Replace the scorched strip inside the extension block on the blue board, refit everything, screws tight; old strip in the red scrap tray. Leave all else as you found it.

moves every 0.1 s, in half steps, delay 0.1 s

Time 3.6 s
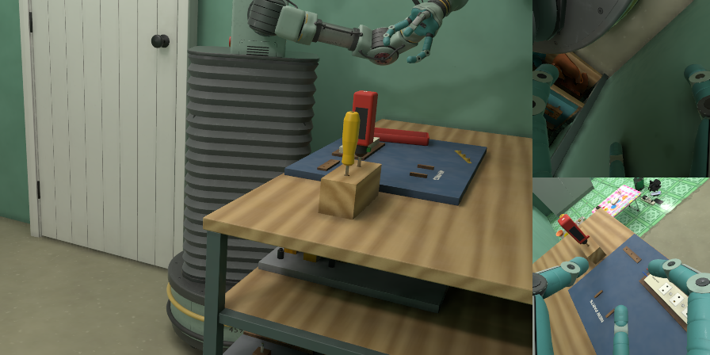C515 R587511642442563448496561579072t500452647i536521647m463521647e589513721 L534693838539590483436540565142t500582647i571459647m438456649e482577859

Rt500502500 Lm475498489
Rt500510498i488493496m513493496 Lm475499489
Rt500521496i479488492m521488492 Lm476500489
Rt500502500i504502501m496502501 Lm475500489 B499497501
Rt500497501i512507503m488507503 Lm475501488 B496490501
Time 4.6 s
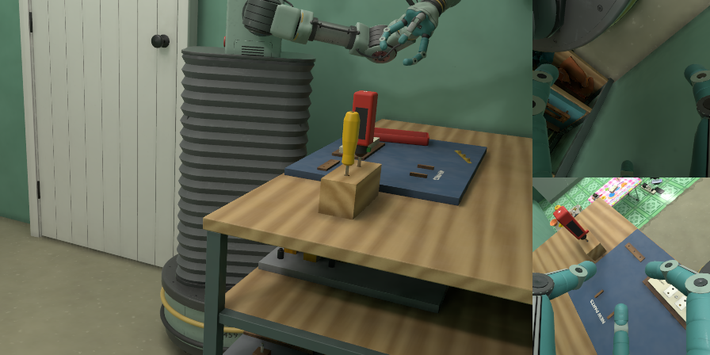C515 R581511631443565449495559580063t500460647i534519646m466519646e584512708 L529694827539590482435541564142t500582647i571459647m409459637e477577848

Lm518502510 B474440500
Lm515500507 B473438500
B473438500
B474440501
B476444501
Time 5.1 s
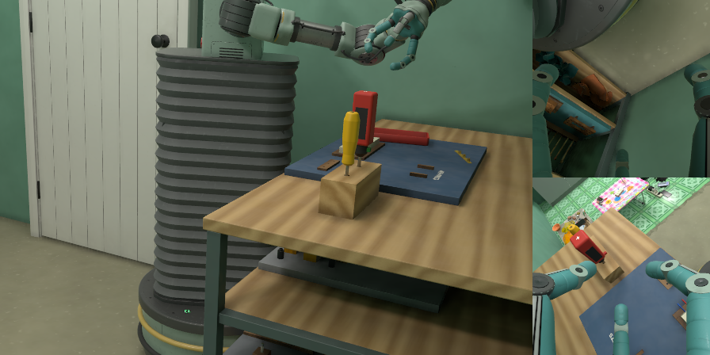C515 R567512599444565449496559581063t500460647i534520646m465520647e570512678 L515693796539590483434541564142t500582647i571459647m427459646e463577816

B478450500
B481458499
B486467500
B490477500
B495488500
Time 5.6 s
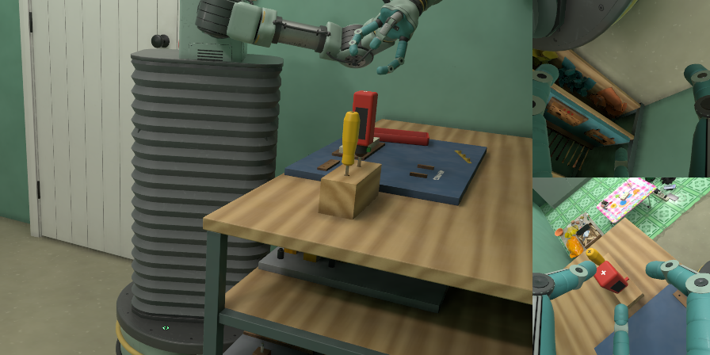C515 R555512574444565450496559581063t500460647i534520646m465520647e558512654 L504693771540590483434540564142t500582647i571459647m429459646e451577792

hold
hold
hold
hold
hold
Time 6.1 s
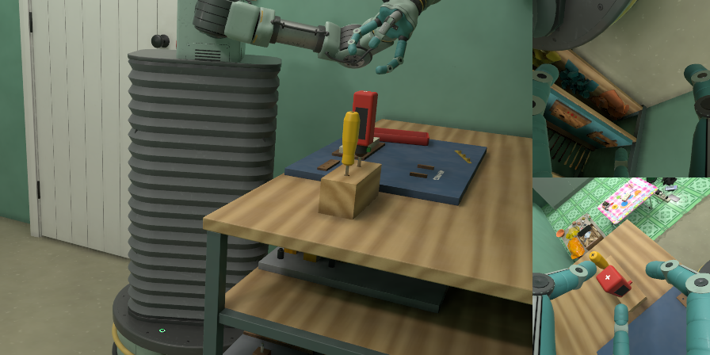C515 R555511572444565449495559581063t500460647i534520646m465520647e557512651 L503694769539590483434541564142t500582647i571459647m429459646e450577789

hold
hold
R498498500
hold
hold
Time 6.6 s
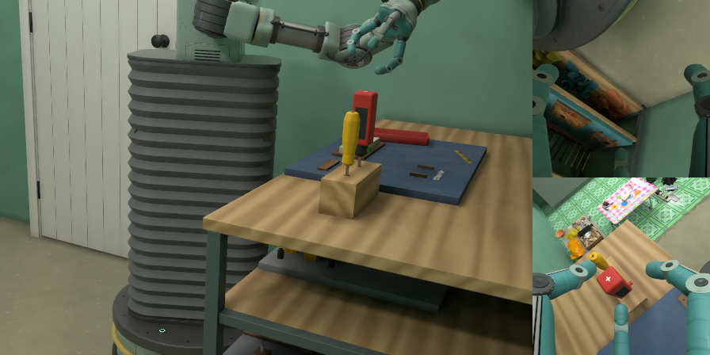C515 R555512572444565449496559581063t500460647i534520646m465520647e557512651 L502693768539590483434541564142t500582647i571459647m429459646e450577789

R498498500498500500500 L500496500
R498492502493502507500 L510486503500508496500
R499484508484502516500 L523472506497516492500
R502472516471504527500 L545452505495530486500
R505462526460506536500 L559434504490540485500
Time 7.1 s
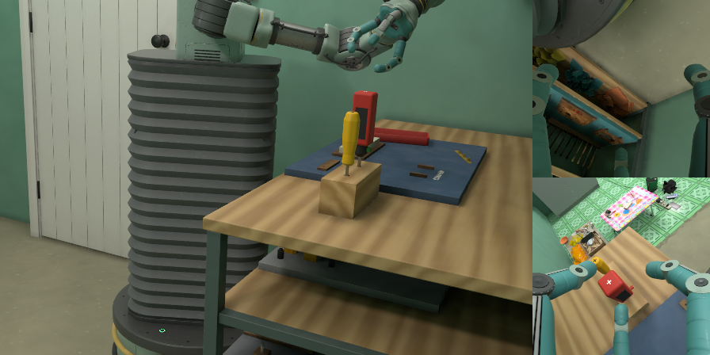C515 R554510572439558446493564577063t500460647i534520646m465520647e557514651 L505690769541589480440543567142t500582647i571459647m429459646e451576792

R507452533448508544500 L570418499486546483500
R512444539440510544500 L574408492484548484500
R515440545436512545500 L571400485482546484500
R517438548434512543500 L567394483480546486500
R520438554434512539500 L558390482481544490500
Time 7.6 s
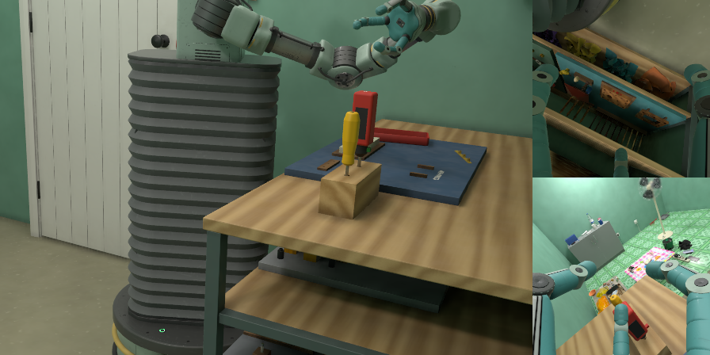C515 R557497581423508436472585545063t500460647i534520646m465520647e553526653 L522671767541580456472557577142t500582647i571459647m429459646e469564812

R522436558431514537500 L553388484481542494500
R525436566429516534500 L547384483483538496500
R526440572429516532500 L541382484483536496500
R526444578428518528500 L536380482483536496500
R526448580428520526500 L532380483486534497500
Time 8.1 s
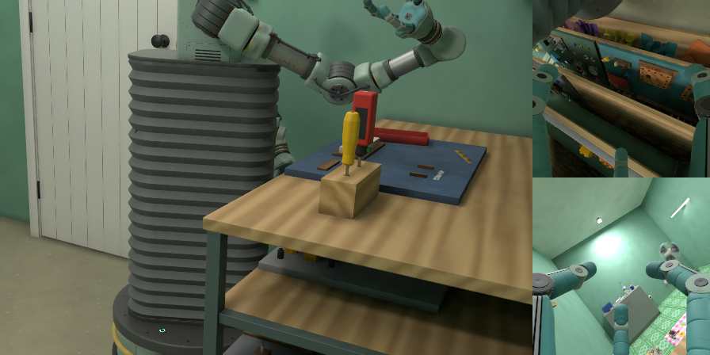C515 R563481597422455456450587500063t500460647i534520646m465520647e550536648 L533645762528571435499568573142t500582647i571459647m429459646e492544825

R527452582426522524500 L532378481488534497500
R527460584426522522500 L530378479490532497500
R525468584425524518500 L530378477489532495500
R525476584427526514500 L529378473491532495500
R526484580427528512500 L531378471493532493500e531428505
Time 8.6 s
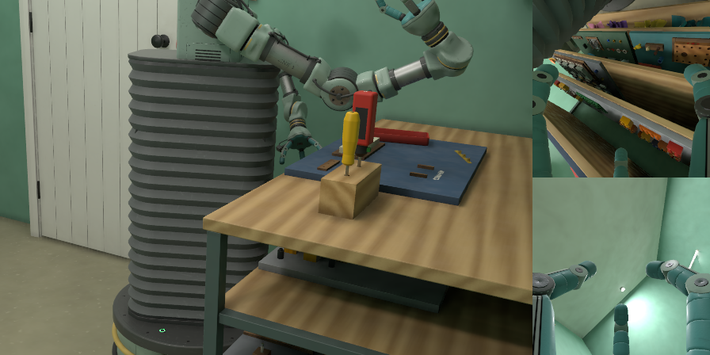C515 R571471618429430504433566465063t500460647i534520646m465520647e549538636 L540618758511564424519574564142t500582647i571459647m429459646e505523829

R528492578426530508500 L535380466497534490500e523438504
R530502571426530506500 L537380466501534486500e516446502
R529510565426532504500 L539382466504536483500e520450498
R530520559426532502500 L545382467510536481500e527444493
R532528553425532498500 L549386469514538476500e535448486
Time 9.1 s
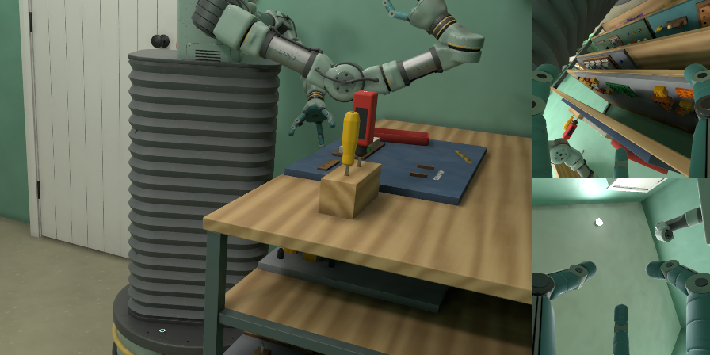C515 R579472637440444557420536452063t500460647i534520646m465520647e549531619 L548591751497563423542571556142t500582647i571459647m429459646e509508831

R535536545427532496500 L557388468519536474500e540444482
R536542536427532496500 L561392468523534469500e551436471
R537548530427530494500 L567394465527532467500
R539552524425528492500 L569400465529530465500
R540554518424526488500 L565408463527526467500
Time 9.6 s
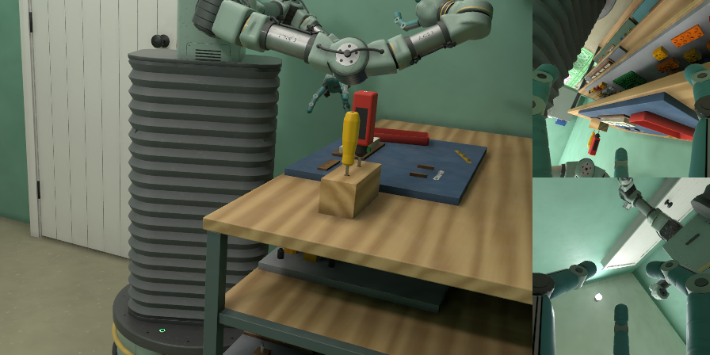C515 R588483648457490590410512458063t500460647i534520646m465520647e549518604 L562567744493577436571549551142t500582647i571459647m429459646e518493826

R539556512424524488500 L559422464523522469500
R537558508424520486500 L545440471518516476500
R537556504424518484500 L530460479512512483500
R536554502424514482500 L515478490
R536548502422512482500 L504490496
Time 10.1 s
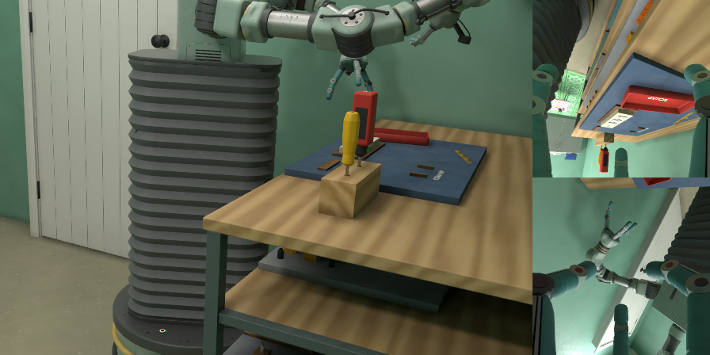C515 R599500649475547584404499472063t500460647i534520646m465520647e549501599 L573553737501587450585526545142t500582647i571459647m429459646e528479817

R495496509500500500500 L497498506 B500500500
hold
hold
L496500502
hold
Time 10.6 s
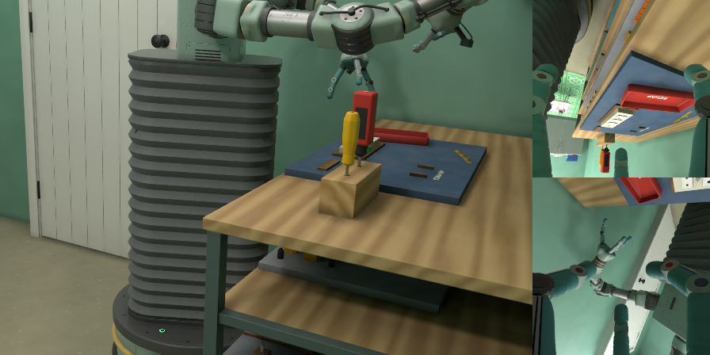C515 R600502648476551583404498473063t500460647i534520646m465520647e548499599 L573552737501587450586525545142t500582647i571459647m429459646e528478817

hold
R494504505498500498500
R491518507492500497500 L498498500498500500500
R483542512485500495500 L498498500496500500500
R476564517479500494500 L498498500494500501500
R470582521471500491500 L498496500492500499500
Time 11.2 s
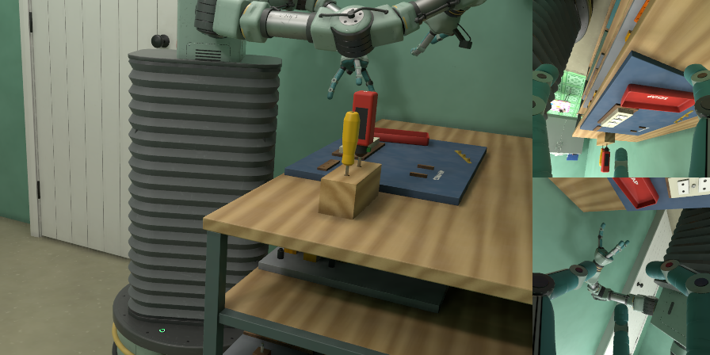C515 R599506650477555580404498473063t500460647i534520646m465520647e548502598 L573553737500586449586526545142t500582647i571459647m429459646e528479817

R466592524463500490500 L498496500492500499500
R462590522454500487500 L498498502492500499500
R458580520448500485500e491530495 L496498500492500501500
R458564518444500484500e498512500 L498498500492500501500
R459550514444500484500e502494502 L498498500492500499500
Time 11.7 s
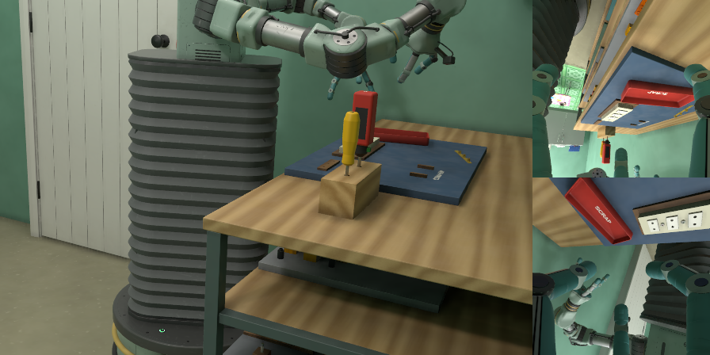C515 R592527654483578560404499474063t500460647i534520646m465520647e544513594 L573553737500583444586529543142t500582647i571459647m429459646e526482819

R461534508444500484500e506462497 L498498500494498499500
R462520502444500484500e508440497 L496498500496500498500
R466508500448500485500e510426501 L498498498498500500500
R470500497454500487500e513426511
R476496499465500490500e511440513 L498498498
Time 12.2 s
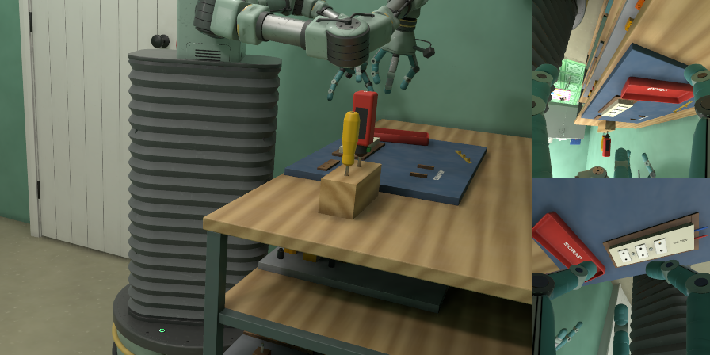C515 R584535654495598520403500474063t500460647i534520646m465520647e545505593 L573552737501580440586530542142t500582647i571459647m429459646e525484820

R482494498473500493500e510456515
R488496499485500495500e505470510
R494496497e502488504
hold
R498496498500500500500
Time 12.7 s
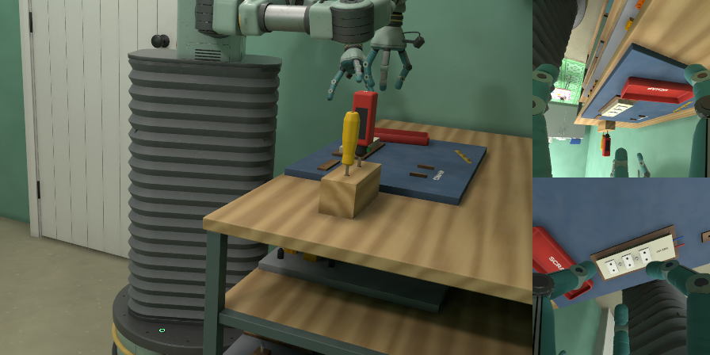C515 R580535654500600500403500474063t500460647i534520646m465520647e546495595 L573553737501580440586530542142t500582647i571459647m429459646e525484820

hold
hold
hold
hold
R496496498 L496494498
hold
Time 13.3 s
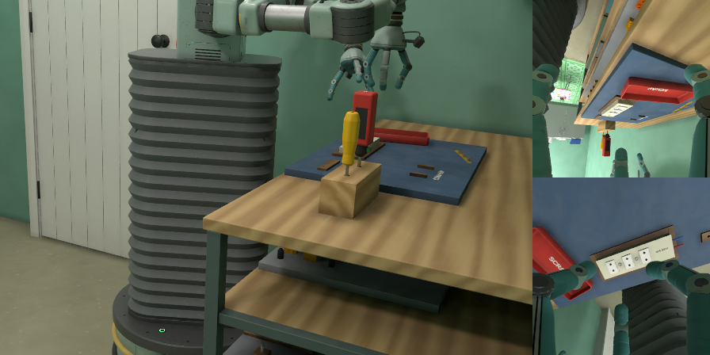C515 R580535654500600500403500474063t500460647i534520646m465520647e546495595 L573553737501580440586530542142t500582647i571459647m429459646e525484820

hold
hold
hold
B500500496
B501500487
B502501474
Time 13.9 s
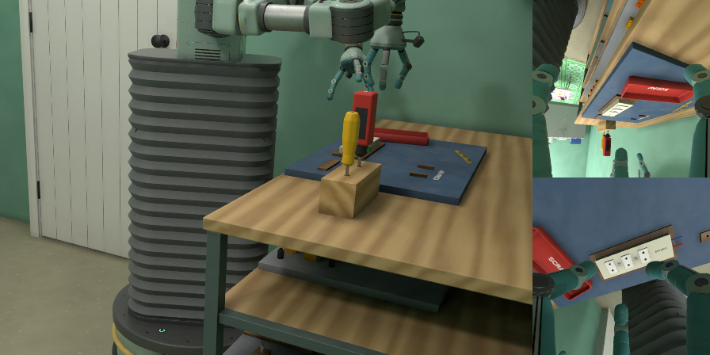C515 R580535653500600500403500475063t500460647i534520646m465520647e546495595 L574552736500580440586530541142t500582647i571459647m429459646e526483820

B503502462
B503502451
B504501442
B505502434
B505502427
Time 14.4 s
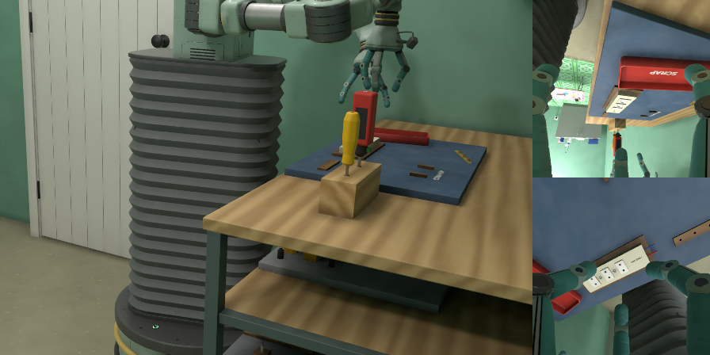C515 R574535637500600500401500489063t500460647i534520646m465520647e532495583 L580552720492580441591531528142t500582647i571459647m429459646e545483810

B505502423
B506502420
B506503420
B506502421
B505502425
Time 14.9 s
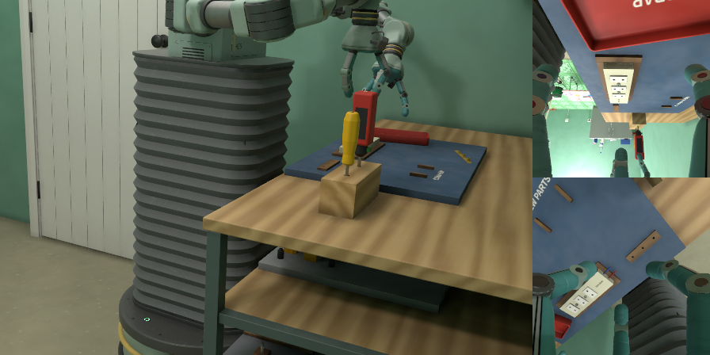C515 R554535605500600500402500520063t500460647i534520646m465520647e501495568 L585552683474580446595530499142t500582647i571459647m429459646e576483782

L496496500 B505502431
R496496500 B504502439
B504502448
B503501458
B502501469
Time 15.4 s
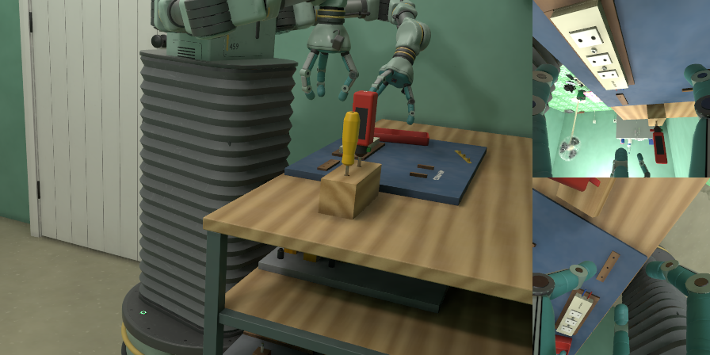C515 R533535586500600500409500542063t500460647i534520646m465520647e472495562 L581552655462580453593530478142t500582647i571459647m429459646e596483752

B501500481
hold
hold
hold
hold
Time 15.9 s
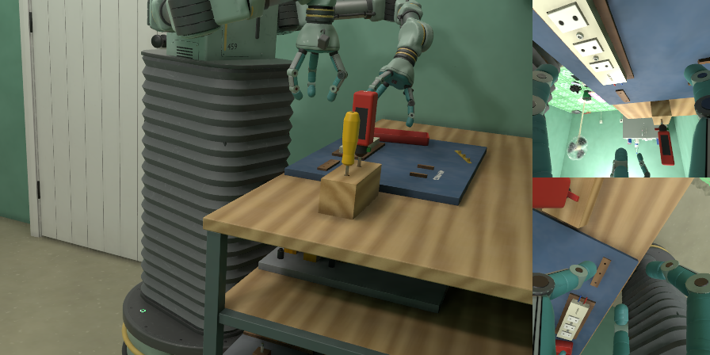C515 R529535583500600500411500546063t500460647i534520646m465520647e464495562 L579552650460580455591530473142t500582647i571459647m429459646e600483743

hold
hold
R502486496 L498500502502500498500
R509472493 L498502504505498493500
R521450486 L501504508509498491500
R532438477 L501506508513496489500
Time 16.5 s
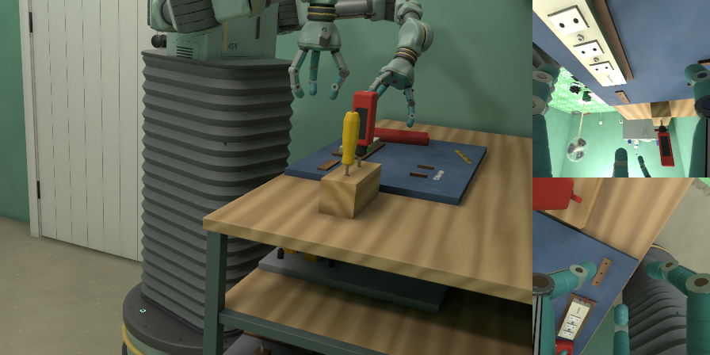C515 R530533582500600500411500546063t500460647i534520646m465520647e465493562 L580553650462581456592530474142t500582647i571459647m429459646e600483743

R546434459 L501506508511498491500
R556440442500498500500 L501504506509498491500
R563458429
R566476423500496500500
R561490425
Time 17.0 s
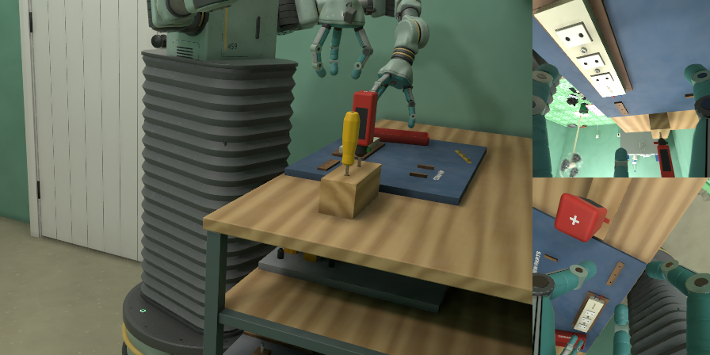C515 R541520572500600501411500545063t500460647i534520646m465520647e473481567 L581554652468587462594525478142t500582647i571459647m429459646e600479741

R551494432
R537496450498498498500
R525496465
R510498483
hold
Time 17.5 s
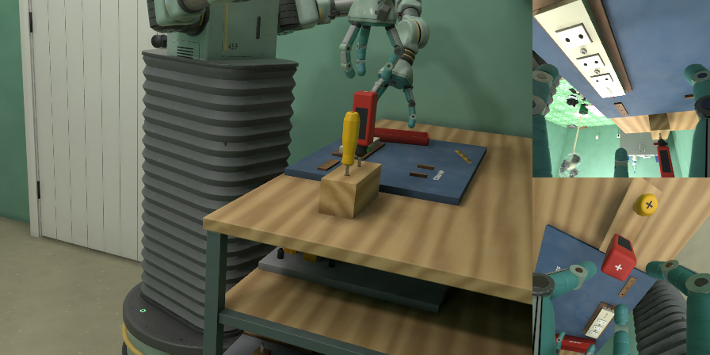C515 R552519558500600501410499543063t500460647i534520646m465520647e485476575 L581554652468587462594525478142t500582647i571459647m429459646e600479741

hold
hold
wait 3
R494498501
hold
hold
